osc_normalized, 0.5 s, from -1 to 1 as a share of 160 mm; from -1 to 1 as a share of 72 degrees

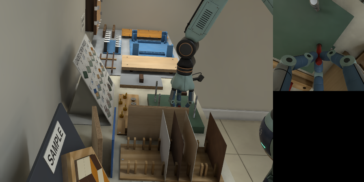R 415 -96 85, 1 -2 -100, -14 99 -2, 6, tips 0 -10 146, 10 6 146, -10 6 146. Base. Camera 473 1139 671, 9 -91 -40, -99 -12 7

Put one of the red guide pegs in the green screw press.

[0.000, 0.001, -0.083, 0.000, 0.000, 0.000, 0.97, 0.000, 0.000, 0.000, 0.000, 0.000, 0.000, 0.000, 0.000, 0.000, 0.000, 0.000, 0.000]
